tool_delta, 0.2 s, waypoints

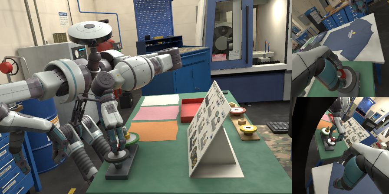R -328 319 581, 0 100 -1, 80 1 60, 58, tips 21 18 154, 30 97 155, 6 97 155. L -171 419 831, -2 100 1, -46 -1 89, 32, tips 22 -30 153, 31 -82 155, 6 -83 154. Base. Camera 546, -3 28 96, 99 11 0

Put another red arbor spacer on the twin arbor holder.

R500500500500500500501t500500500i500500500m500500500 L500500506500500500485t502492499i500504499m500502499 B500500500
